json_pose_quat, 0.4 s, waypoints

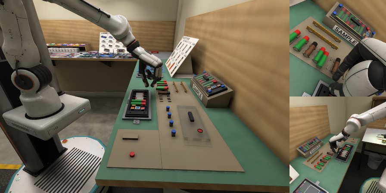R 539 268 883, 0 0 -100, 94 34 0, 0, tips 21 51 177, 23 79 178, 9 61 105, -14 57 94, -31 55 84. Base. Camera 749 -343 1143, -32 83 -46, 93 37 1
{"arm": {"position": [0.539, 0.268, 0.883], "rotation": [0.001, -0.576, -0.818, -0.002], "gripper": 0.000, "thumb": [0.021, 0.051, 0.177], "index": [0.023, 0.079, 0.178], "middle": [0.009, 0.061, 0.105], "ring": [-0.014, 0.057, 0.094], "little": [-0.031, 0.055, 0.084]}, "base": [0.000, 0.000, 0.000]}

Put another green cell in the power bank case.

{"arm": {"position": [0.552, 0.286, 0.888], "gripper": 0.037, "thumb": [0.021, 0.023, 0.177], "index": [0.021, 0.110, 0.178], "ring": [-0.014, 0.057, 0.093], "little": [-0.030, 0.055, 0.084]}}
